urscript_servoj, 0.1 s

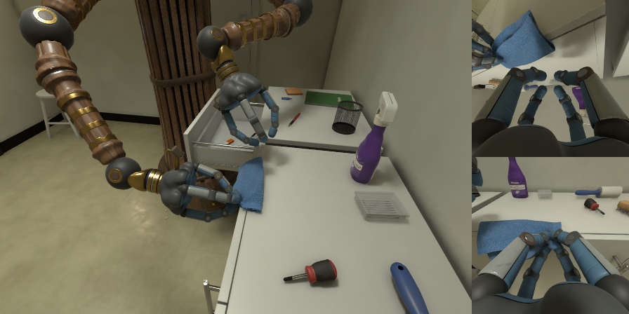R joints 50 69 -130 59 44 44 167, 856 -295 806, 68 72 -17, 43 -57 -69, 5, tips 0 -11 180, 10 -3 179, 1 14 177, -13 7 178. L joints 3 69 -94 83 28 -89 54, 778 -144 899, 65 14 -75, -68 56 -47, 29, tips 0 24 179, 24 0 179, 0 -24 179, -24 0 179. Torso joints 353. Camera 1188 -504 1223, -67 45 -59, 56 83 -1
servoj([0.8782, 1.2064, -2.2695, 1.0236, 0.7652, 0.7628, 2.9060]) # right
rq_move(248) # right
set_thumb([0.000, -0.011, 0.180]) # right
set_index([0.010, -0.003, 0.179]) # right
set_middle([0.001, 0.014, 0.177]) # right
set_ring([-0.013, 0.007, 0.178]) # right
servoj([0.0444, 1.2124, -1.6370, 1.4550, 0.4974, -1.5515, 0.9340]) # left
rq_move(217) # left
set_thumb([0.000, 0.024, 0.179]) # left
set_index([0.024, 0.000, 0.179]) # left
set_middle([0.000, -0.024, 0.179]) # left
set_ring([-0.024, 0.000, 0.179]) # left
set_torso([0.353])

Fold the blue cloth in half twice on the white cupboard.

servoj([0.8778, 1.2079, -2.2716, 1.0245, 0.7636, 0.7564, 2.9031]) # right
rq_move(255) # right
set_thumb([0.000, 0.024, 0.155]) # right
set_index([-0.033, 0.000, 0.141]) # right
set_middle([0.000, -0.027, 0.144]) # right
set_ring([0.029, 0.000, 0.143]) # right
servoj([-0.0656, 1.1877, -1.5958, 1.2818, 0.4858, -1.5812, 1.0084]) # left
set_thumb([0.000, 0.025, 0.179]) # left
set_middle([0.000, -0.025, 0.179]) # left
